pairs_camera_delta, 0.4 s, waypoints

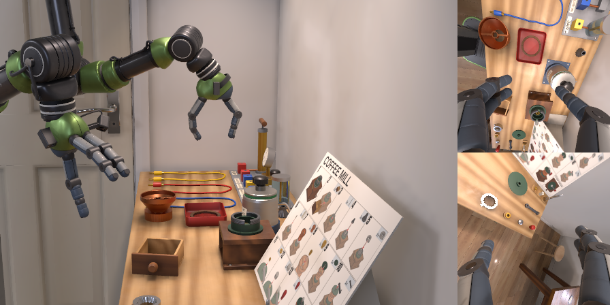R -218 64 1032, 52 84 -18, 53 -48 -69, 126, tips 0 -75 146, 12 74 147, -12 74 147. L -36 -50 1560, 0 98 22, 99 -3 16, 69, tips 0 44 145, 12 -43 147, -12 -43 146. Base. Camera 551, 1 -97 -22

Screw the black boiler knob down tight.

R: position x=+0 y=+0 z=+1 rotation rx=+0.2 ry=-0.2 rz=+0.2 | L: position x=-8 y=-4 z=+2 rotation rx=+0.1 ry=+0.2 rz=+0.3 grip=+1 thumb thumb_x=+0 thumb_y=+0 thumb_z=+0 index index_x=+0 index_y=+0 index_z=+0 middle middle_x=+0 middle_y=+0 middle_z=+0 | base forward=+0 left=+0 turn_left=+0.0
